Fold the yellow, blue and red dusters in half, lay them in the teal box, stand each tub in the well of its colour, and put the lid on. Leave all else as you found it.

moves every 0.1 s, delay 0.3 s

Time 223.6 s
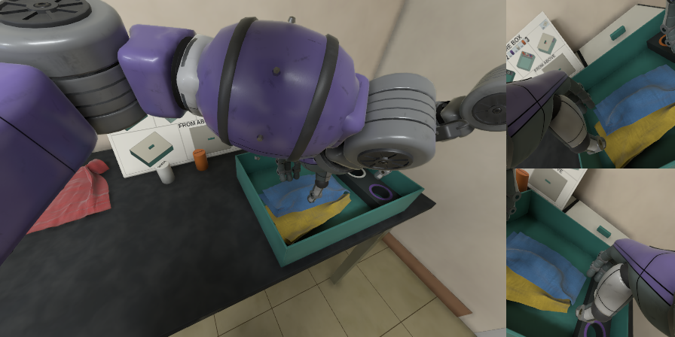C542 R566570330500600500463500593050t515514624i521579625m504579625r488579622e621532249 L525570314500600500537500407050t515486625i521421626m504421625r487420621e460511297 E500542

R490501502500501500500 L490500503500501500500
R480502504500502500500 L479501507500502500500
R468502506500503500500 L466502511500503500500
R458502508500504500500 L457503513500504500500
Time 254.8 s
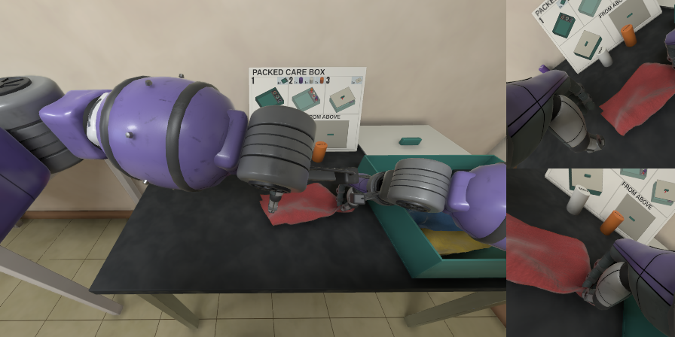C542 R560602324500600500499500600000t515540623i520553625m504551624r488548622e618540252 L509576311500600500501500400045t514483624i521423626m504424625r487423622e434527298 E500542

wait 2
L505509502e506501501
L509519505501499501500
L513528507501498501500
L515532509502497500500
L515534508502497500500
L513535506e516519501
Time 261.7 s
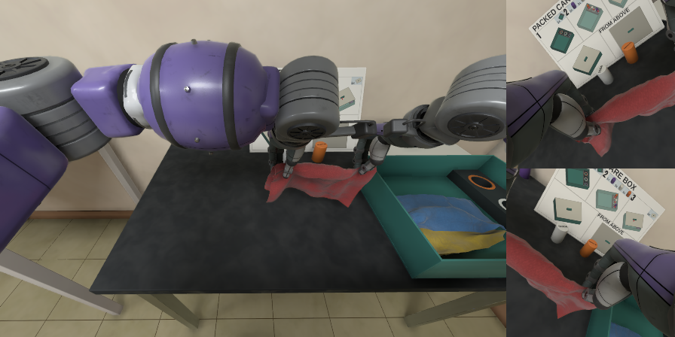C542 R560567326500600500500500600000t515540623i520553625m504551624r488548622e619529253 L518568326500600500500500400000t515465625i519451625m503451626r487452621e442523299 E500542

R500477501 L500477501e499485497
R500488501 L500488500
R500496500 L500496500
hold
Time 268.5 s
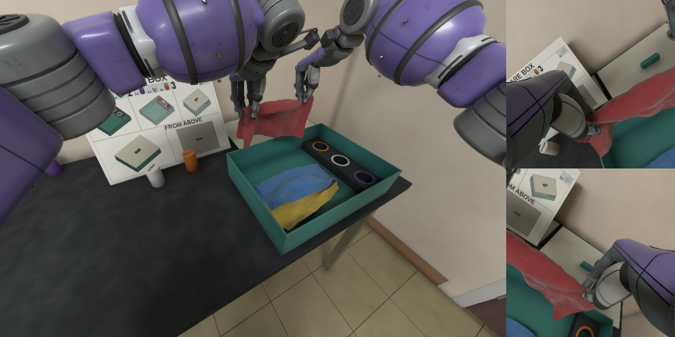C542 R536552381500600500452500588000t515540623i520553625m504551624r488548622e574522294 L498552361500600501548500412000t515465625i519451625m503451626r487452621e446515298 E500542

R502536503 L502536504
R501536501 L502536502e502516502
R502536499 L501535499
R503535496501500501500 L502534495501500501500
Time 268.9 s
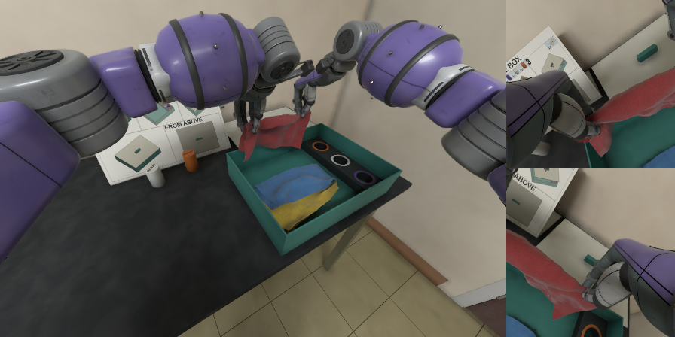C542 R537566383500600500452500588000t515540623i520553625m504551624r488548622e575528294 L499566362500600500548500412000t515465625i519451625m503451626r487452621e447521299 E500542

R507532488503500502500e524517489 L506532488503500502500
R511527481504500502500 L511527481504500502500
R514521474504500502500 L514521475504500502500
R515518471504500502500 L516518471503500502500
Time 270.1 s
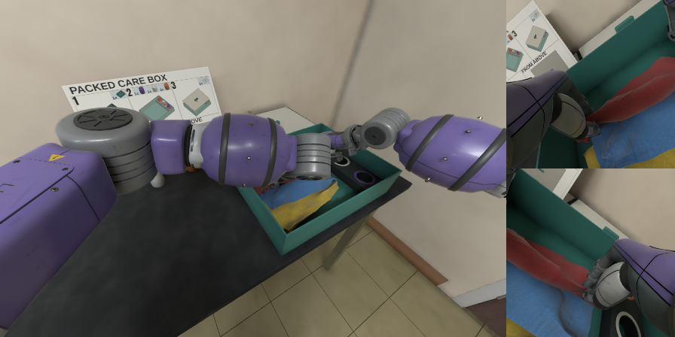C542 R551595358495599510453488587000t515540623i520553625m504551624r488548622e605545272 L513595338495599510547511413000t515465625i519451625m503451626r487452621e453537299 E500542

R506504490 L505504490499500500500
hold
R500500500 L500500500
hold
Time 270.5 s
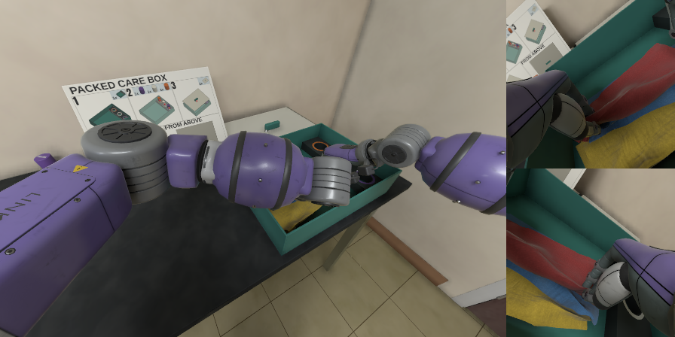C542 R556599349495599509452489587000t515540623i520553625m504551624r488548622e612545263 L517599328495599509547510413000t515465625i519451625m503451626r487452621e457541299 E500542

Rt502515495r500501500 Lt502476491m502508496
R500499500t501505498i500501499m500506500r499509501 L500499500t502488495i501500499m501498499r499491502
Rt500485502i501518502m500518502r498525502 Lt501509499i502480502m500482500r499479502
R502499496498500499500t500471501i500525501m500529501r499533501 L502499496498500499500t500524499i501468501m500470501r498467500
R504500492496500498500t500470501i500526500m500522500r501522499 L504500492497500498500t500528500i501470500m500470499r501477499
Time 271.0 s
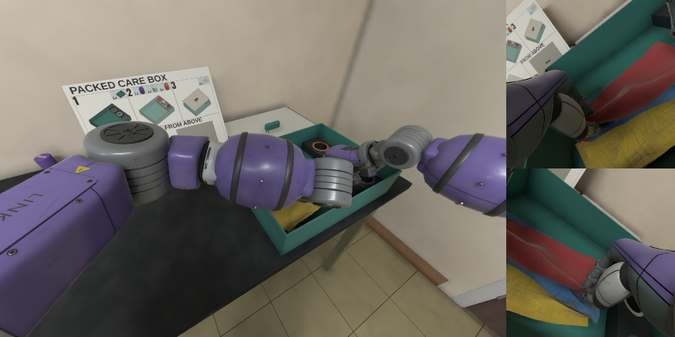C542 R556599349495599509452490587000t515540623i520553625m504552624r488549622e612545262 L518599328495599509547510413000t515465625i519451625m504451626r487452621e458542299 E500542

R505500491496500498500i500516499m500515500 L505501490496500498500t500518500i500482499m501482499r502489499
R506501491496500498500m500507500r501505498 L506501490496500498500i500493499r502493499
R506501491496500498500 L506500491496500498500t500502500e502499500
R505501491496500498500 L505500491496500498500e502498500
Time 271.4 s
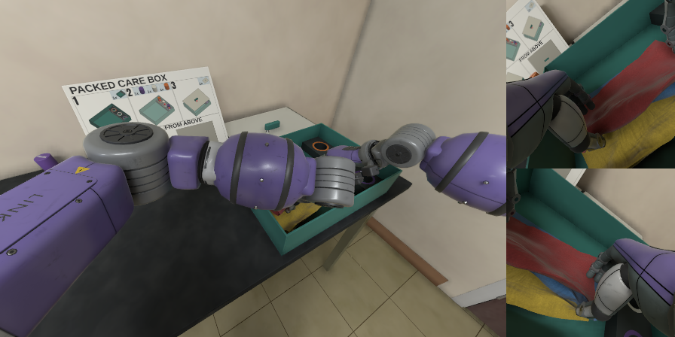C542 R557599347497600506452494588051t515513624i521580626m504579625r487580623e613545262 L519599326497600506548507412053t515487624i521420626m504420626r486421622e458542299 E500542

R505498491496500498500 L505498491497500498500e502497500
R505494491497500498500 L505495491497500498500e502492501
R504484494e503490498 L503484494e502478502
R502472497 L501472497e503464502
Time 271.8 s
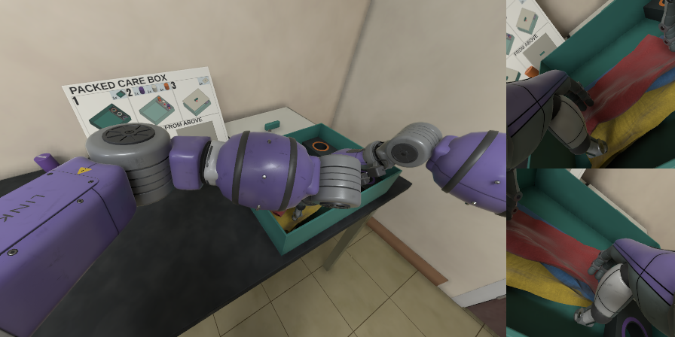C542 R560599343500600500452500588060t515509624i521584625m504584625r488584621e614544260 L521599321500600500548500412060t515491624i521416626m504416626r488416621e458542298 E500542

R500461499 L501461499e501454501
R500456500 L500456500e502451498
R500456500501500500500e500493501 L500456500501500501500e501456495
R500459500e500487501 L500459500e501460493
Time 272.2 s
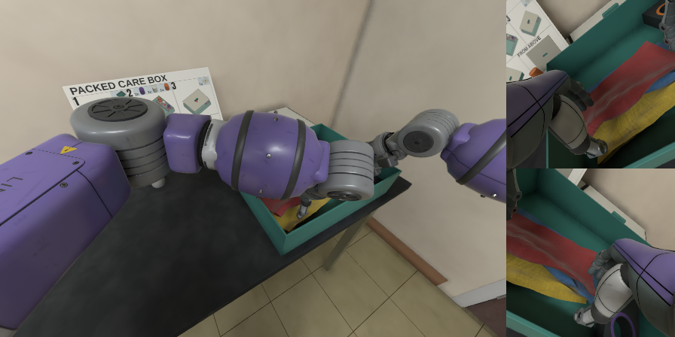C542 R561591340501600498452502588061t515509624i521584625m504584625r488584621e615540259 L522591319501600498548498412060t515491624i521416626m504416626r488415621e459534299 E500542

R500472499500500501500 L500470499e500468493
R501476501 L500477500e501477494
R500488501 L500488501e502490497
Le501497499
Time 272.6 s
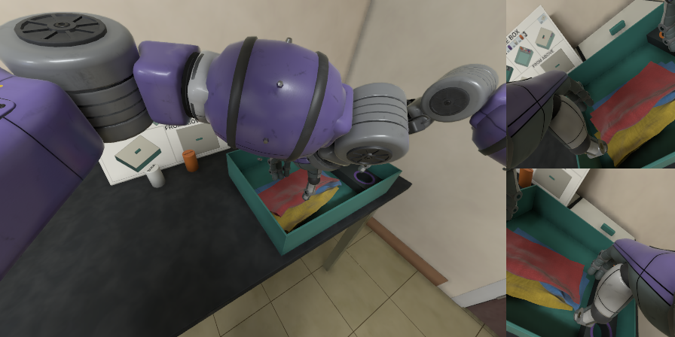C542 R561575340501600499452501588061t515509624i521584625m504585625r488584621e615535259 L522574319501600499548499412060t515491624i521416626m504416626r488415621e460515298 E500542

R500500500
hold
L500500500501500500500
hold
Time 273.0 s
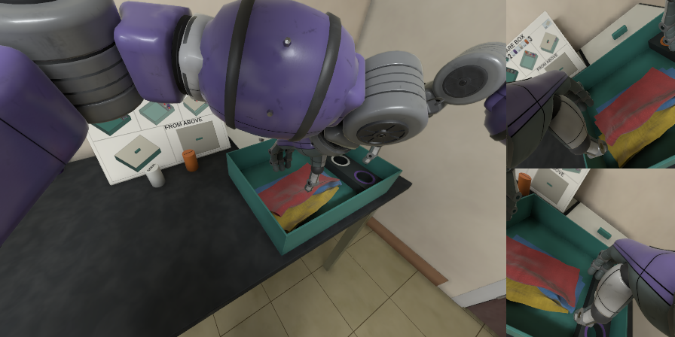C542 R561568340500600499452501588061t515509624i521584625m504585625r488584621e615533260 L522568319500600499548499412060t515491624i521416626m504416626r488415621e460508296 E500542

hold
R499501499
hold
hold
hold
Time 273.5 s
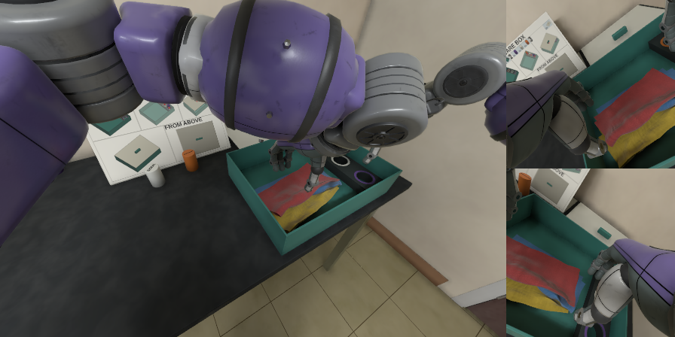C542 R561568340500600499452501588061t515509624i521584625m504585625r488584621e615533260 L522568319500600500548500412060t515491624i521416626m504416626r488415621e460508296 E500542

Ri500501500
Rt500495501i501506501m500503500r500494499
Rt500488501i502511501m501511501r500474489
Rt500482499i502517499m502517500r502458466
Rt500485498i502515498m502517499r502466451
Rt500491498m501511499r502485460
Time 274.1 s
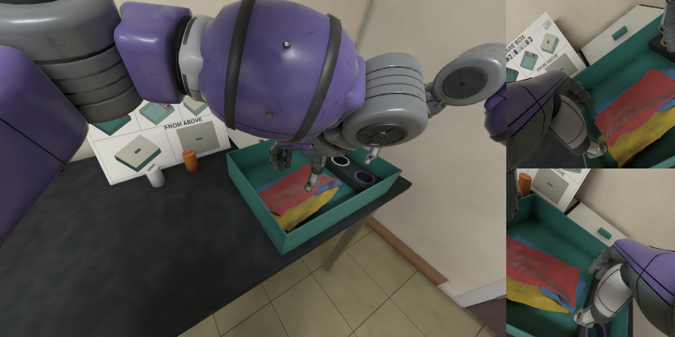C542 R561568340500600499452501588067t515506625i521589626m504586625r488580620e615533260 L522568319500600500548500412060t515491624i521416626m504416626r488415621e460508296 E500542

hold
Rr500500494
Rr500500498
hold
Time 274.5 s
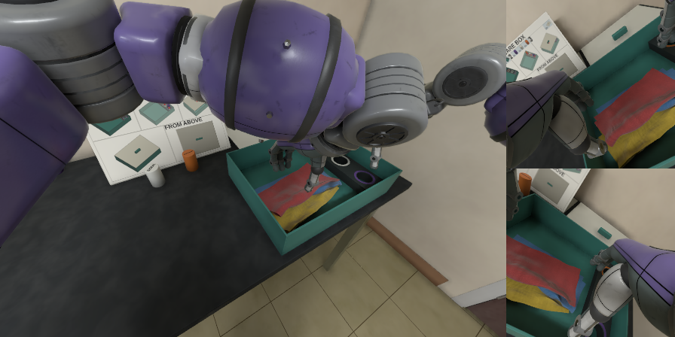C542 R561568340500600499452501588096t515489623i524606624m506605625r490540570e615533260 L522568319500600500548500412060t515491624i521416626m504416626r488415621e460508296 E500542

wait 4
R492501502t500509501i500496501m500496500 L489499502500501500500
R482502503t500515501i500491501m500490500 L476498505500502500500
R470503504t500516501i500488501m500488500 L461497509500503500500
R463503506t500514500i500488500m500488500 L452496510499503500500
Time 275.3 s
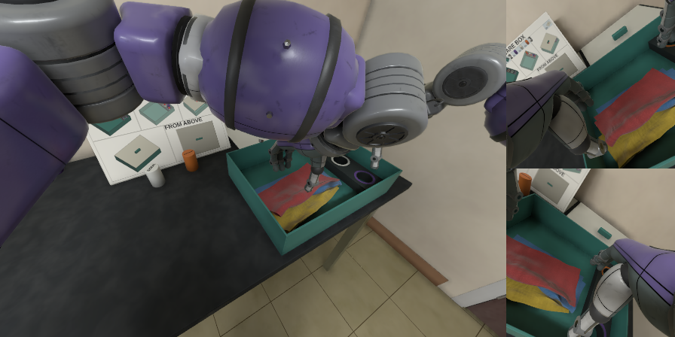C542 R561568340500600499452501588096t515488623i524606624m506606625r490540566e615533260 L522568319500600500548500412060t515491624i521416626m504416626r488415621e460508296 E500542

R459503506t500507500i500489500m500488500 L447495511500504501500
R458503506i500499500m500497500e480499525 L445495510500504501500e443496488
R457504506t500509500i500498500m500497500r500500499e478499525 L445495508500504500500e444496483
R456503507501500500500t500502500i500498500m500498500r501500500e475500526 L444494506500504500500e443500479
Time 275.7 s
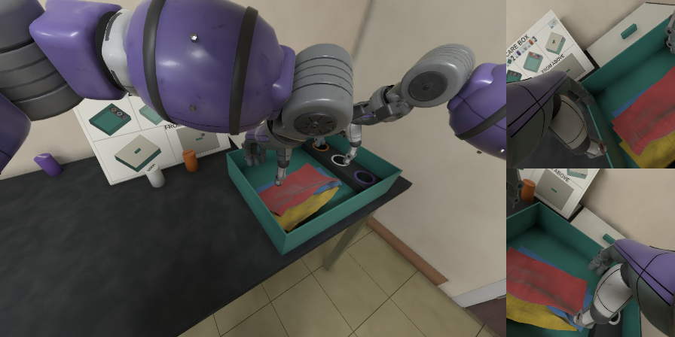C542 R547569342500600499452501588069t515508624i524591625m506591625r490540566e611534266 L505566323500600500544500410060t515491624i521416626m504416626r488415621e444508296 E500542

R456504507i500496500m500495500r501500500e473501525 L445495505500504500500e446504475
R455503507i500496500m500496500r500500501 L444495503499504501500e447506471
R455503507t500503500i500499500m500499500r499500500 L445495500499504501500e450507467
R454504507t500510500i500496500m500497500r499500498 L444494498500504500500e451508461
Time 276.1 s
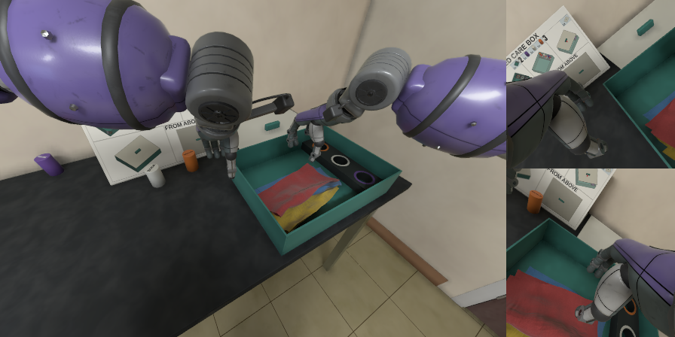C542 R529571345500600500452501588059t515513624i524587626m506586625r490540566e601534277 L481564326500600500538500407060t515491624i521416626m504416626r488415621e420507289 E500542

R453504507t500501500i500499500m500499500r500500499 L444494495500505500500e454511457
R452504507t500496500i500498500r500500501 L444494493500505500500e457513453
R452504507r500500501 L445494490500504500500
R451505507 L445495488500504500500
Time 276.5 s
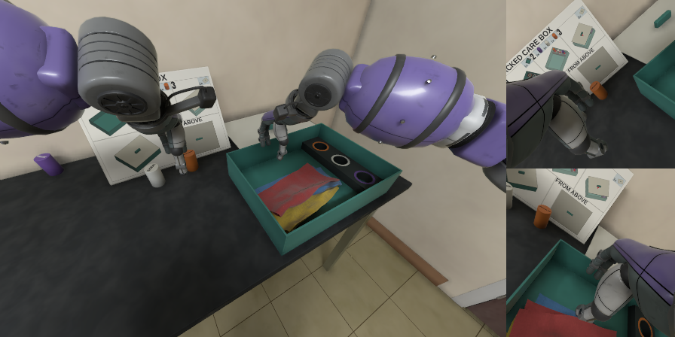C542 R510572348500600500452501588051t515517624i524583626m506583625r490540565e588534288 L457562326500600500532500405060t515491624i521416626m504416626r488415621e398510275 E500542

R451504508 L446495485500505501500
R452504508 L447494482500505501500
R453504507e455499507 L449494480500504500500
R454504506e456496504 L451494478499504500500
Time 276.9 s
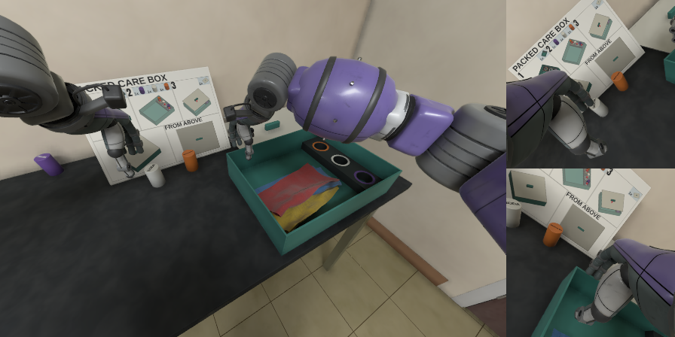C542 R489574351500600499452501588056t515512624i524582626m506583625r490540566e570535296 L434560322500600500525500403060t515491624i521416626m504416626r488415621e381517254 E500542

R457503506 L455495478499504500500
R461503506 L460496480500504501500
R469502505e466494498 L468496484500503501500
R478502504e477492497 L477497488500502500500
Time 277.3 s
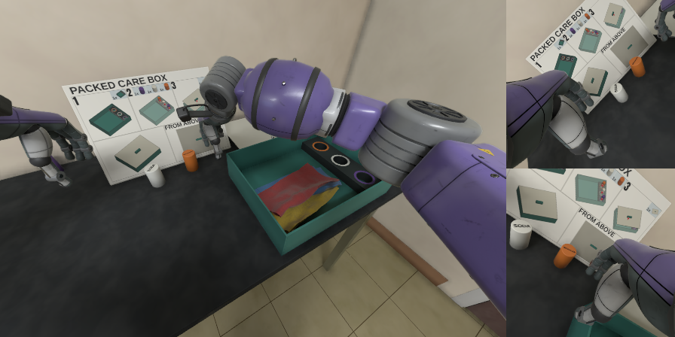C542 R469576354501600499452501588056t515511624i524582626m506583625r490540566e550534299 L412557313500600500519500402060t515491624i521416626m504416626r488415621e373526232 E500542

R489501502e487493499 L487498494
hold
R500499500
hold
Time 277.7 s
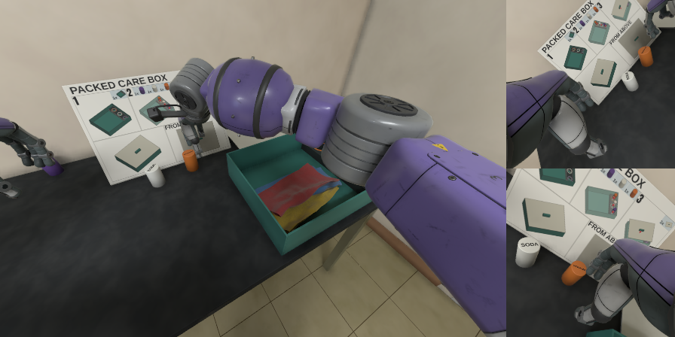C542 R457577356501600500452501588056t515511624i524582626m506583625r490540566e536532299 L400556307500600500515500401060t515491624i521416626m504416626r488415621e373533219 E500542

R500500500
hold
B501501505
B505503519
B510506537
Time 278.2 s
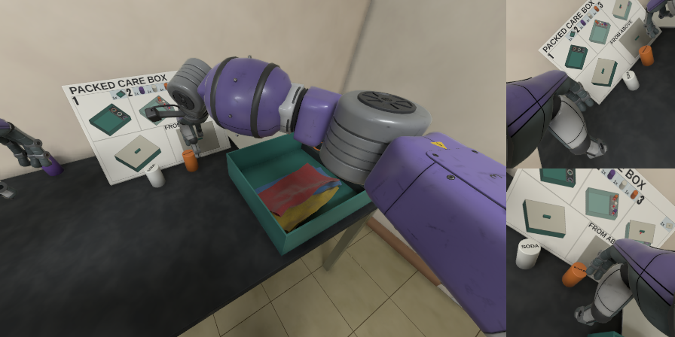C542 R457577356500600500452500588056t515511624i524582626m506583625r490540566e535531298 L400555307500600500515500401060t515491624i521416626m504416626r488415621e373533218 E500542

B515508551
B516509554
B514508549
B510506535
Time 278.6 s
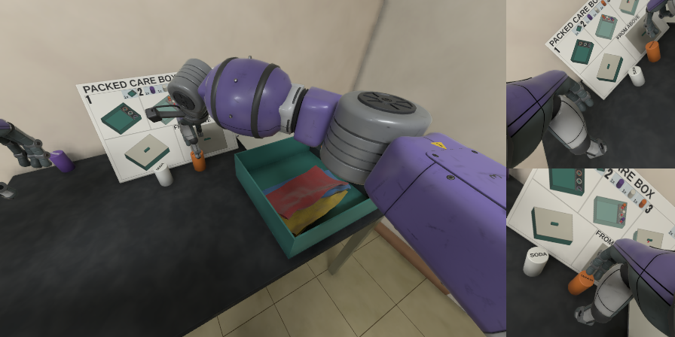C542 R457577356500600500452500588056t515511624i524582626m506583625r490540566e534531299 L400555307500600500515500401060t515491624i521416626m504416626r488415621e372533219 E500542

B504503516
L501500499
hold
hold
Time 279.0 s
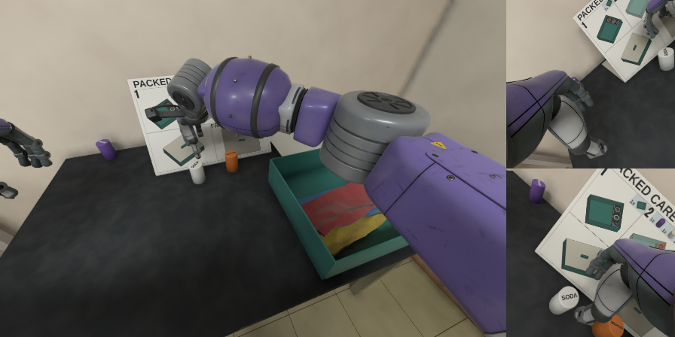C542 R457577356501600500452500588056t515511624i524582626m506583625r490540566e535531298 L400556307500600500515500401060t515491624i521416626m504416626r488415621e373533218 E500542

hold
hold
hold
R500511500
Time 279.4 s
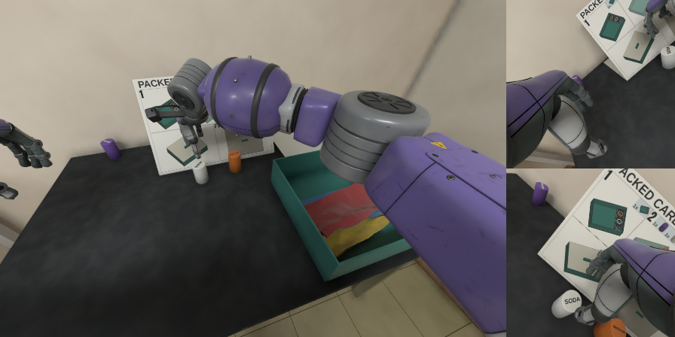C542 R457577356500600500452500588056t515511624i524582626m506583625r490540566e535531299 L400556307500600500515500401060t515491624i521416626m504416626r488415621e373533218 E500542

R500523500
R500530500
R500532501
R500528501
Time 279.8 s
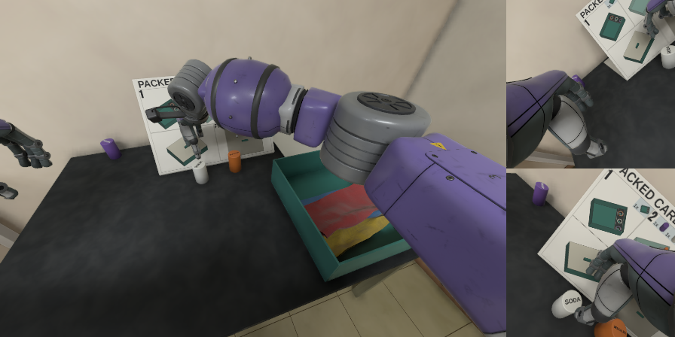C542 R457579356500600500452500588056t515511624i524582626m506583625r490540566e535532299 L400556307500600500515500401060t515491624i521416626m504416626r488415621e373533218 E500542

R500522500
R500511500
R500504500
hold
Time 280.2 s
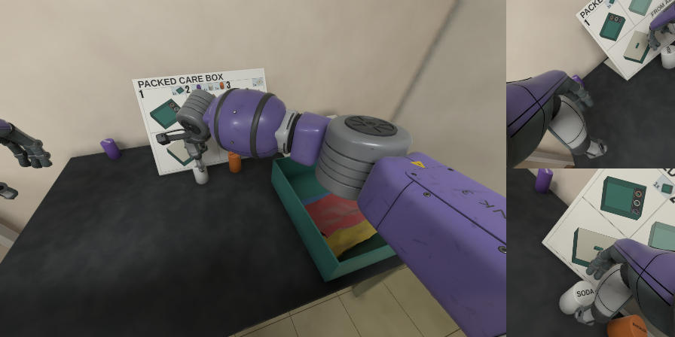C542 R457590356500600500452500588056t515511624i524582626m506583625r490540566e534539298 L400556307500600500515500401060t515491624i521416626m504416626r488415621e373533218 E500542

hold
Rt500503500i500498500m500497500
Rt500506500i500495500m500495500
Ri500495500
Rt500504500i500495500m501495500
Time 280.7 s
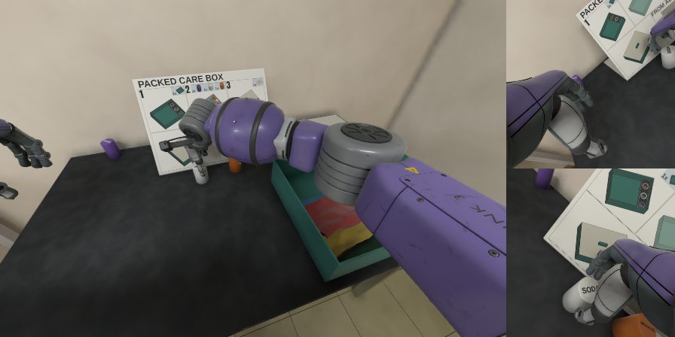C542 R457594356500600500452500588056t515511624i524582626m506583625r490540566e534541298 L400556307500600500515500401060t515491624i521416626m504416626r488415621e373533218 E500542

Rt500504500i500495500m501495500
Ri500495500m500495500
Rt500504500i500494500m500495500
Rt500498500i500494500m500495500
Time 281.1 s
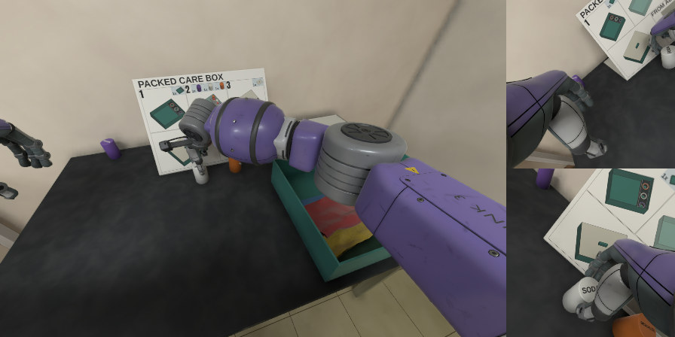C542 R457594356500600500452500588044t515517624i524576626m506576625r490540566e534541298 L400556307500600500515500401060t515491624i521416626m504416626r488415621e373533218 E500542

Ri500499500m500495500
Rt500505499i500498499m500499499
Rt501513498i500497499m500499499r500500498
Rt501518497i499494498m500497498r500500497
